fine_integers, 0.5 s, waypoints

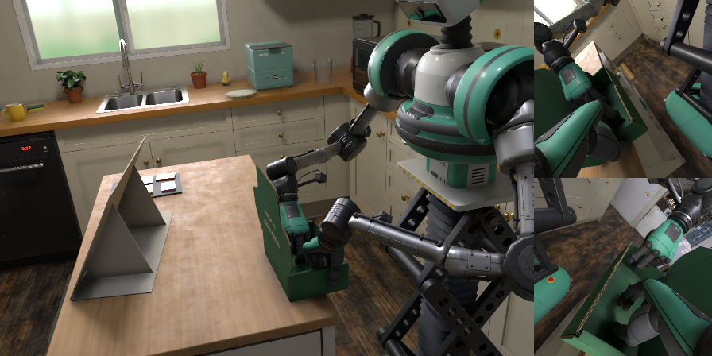R 370 -51 878, 8 0 -100, -5 100 -1, 26, tips 15 26 124, 23 68 125, 7 67 125, -10 40 66, -22 39 59. L 333 94 894, 3 7 -100, -3 100 7, 6, tips 15 -35 124, 22 -57 125, 3 -56 123, -10 -44 55, -22 -42 51. Base. Camera 602 919 1516, -16 -91 -39, -98 20 -8
36995,-5055,87825,-792,30603,-96,2646,1516,2638,12435,2337,6844,12517,665,6723,12482,-1027,3993,6644,-2177,3912,5946,33300,9396,89382,-391,31108,1082,643,1520,-3545,12447,2195,-5735,12457,331,-5640,12281,-987,-4371,5479,-2197,-4198,5072,0,0,0

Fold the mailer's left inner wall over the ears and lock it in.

37305,-4959,87723,-784,30598,-95,2864,1588,2640,12435,2444,7317,12736,668,6727,12479,-1034,4013,6655,-2146,3923,5919,33612,9470,89255,-387,31094,1085,0,1527,-4878,12010,2197,-5523,12349,441,-5422,12193,-977,-4368,5881,-2154,-4202,5092,0,-1,0
